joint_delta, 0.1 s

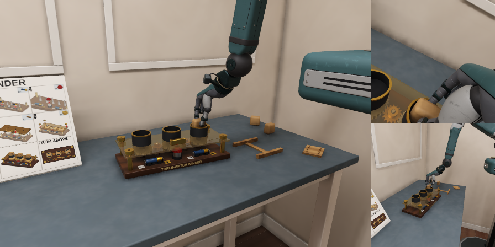R joints -13 50 121 -30 24, 551 137 119, 3 26 -97, 99 -11 0, 12, tips 15 28 124, 15 66 125, 7 45 63. Torso joints 826. Base. Camera -186 591 385, 84 -45 -31, -48 -88 1

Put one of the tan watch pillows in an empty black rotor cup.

R499498501501499503t500497500i501503500m500500500 B500500500
